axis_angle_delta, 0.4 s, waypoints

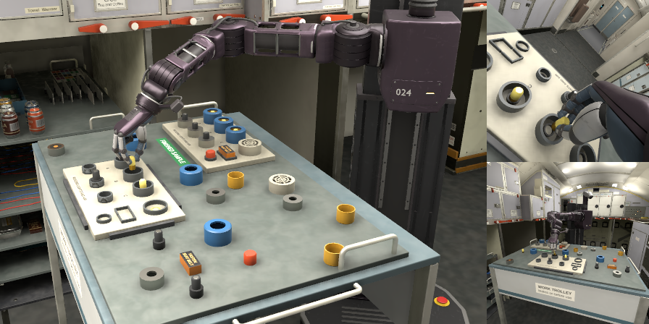R 361 -648 880, 1 0 -100, 62 -79 1, 7, tips 13 29 104, 20 49 105, 5 50 105, -9 35 47, -18 35 43. Base. Camera 1577 -205 1438, -90 -14 -41, -15 99 0

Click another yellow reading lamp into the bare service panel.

position: -0.1 0.1 -1.8; rotation: -0.46 -0.89 0.02 1.2; gripper: 0.0; thumb: 0.1 1.1 -0.3; index: -0.1 -0.5 -0.2; middle: 0.1 -0.5 -0.2; ring: 0.0 0.0 0.0; little: 0.0 0.0 0.0
base: 0.0 0.0 0.0
